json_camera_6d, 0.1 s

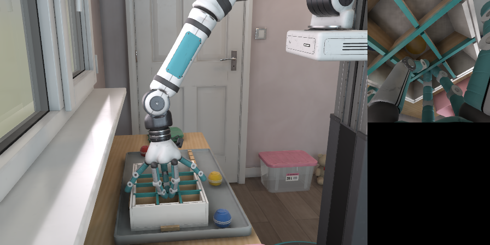R -44 194 959, 13 98 13, 11 12 -99, 7, tips 0 -12 147, 108 -35 132, 7 8 149, -9 8 148, -112 -36 129. Base. Camera 1256, -1 -96 -27
{"arm": {"position": [-0.044, 0.194, 0.959], "rotation": [0.986, -0.140, 0.095, 0.112, 0.117, -0.987], "gripper": 0.007, "thumb": [0.000, -0.012, 0.147], "index": [0.108, -0.035, 0.132], "middle": [0.007, 0.008, 0.149], "ring": [-0.009, 0.008, 0.148], "little": [-0.112, -0.036, 0.129]}, "base": [0.000, 0.000, 0.000]}

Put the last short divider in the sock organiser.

{"arm": {"position": [-0.044, 0.192, 0.959], "rotation": [0.985, -0.143, 0.095, 0.112, 0.116, -0.987], "gripper": 0.017, "thumb": [0.000, -0.019, 0.146], "index": [0.111, -0.036, 0.131], "middle": [0.012, 0.014, 0.147], "ring": [-0.012, 0.015, 0.147], "little": [-0.113, -0.037, 0.128]}, "base": [0.000, 0.000, 0.000]}
